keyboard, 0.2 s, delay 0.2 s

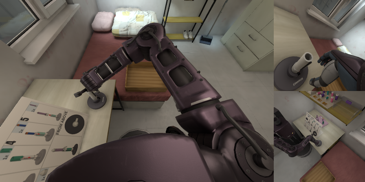R -238 469 286, -1 100 -1, -50 0 87, 50, tips 13 8 105, 18 70 105, 4 70 105, -10 71 102, -23 70 93. Base. Camera 1354, 0 87 50, 100 0 0

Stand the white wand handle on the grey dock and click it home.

-
